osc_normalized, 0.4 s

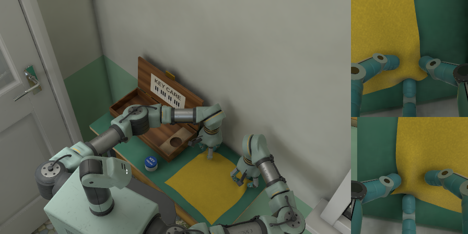R 501 -281 15, 0 0 -100, 51 86 0, 31, tips 0 -21 147, 26 15 146, -18 9 147. L 552 -94 15, 0 0 -100, 1 100 0, 29, tips 0 22 147, 21 -11 146, -19 -11 147. Base. Camera -295 -426 1369, 54 31 -78, 49 -87 -1

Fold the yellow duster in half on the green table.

[-0.015, 0.030, 0.000, 0.000, 0.000, 0.000, 0.69, 0.000, 0.033, 0.002, 0.000, 0.000, 0.000, 0.030, -0.023, 0.001, -0.032, -0.015, 0.000, 0.000, 0.000, 0.000, 0.79, 0.000, -0.031, 0.002, -0.023, 0.015, -0.001, 0.024, 0.010, -0.001, 0.000, 0.000, 0.000]
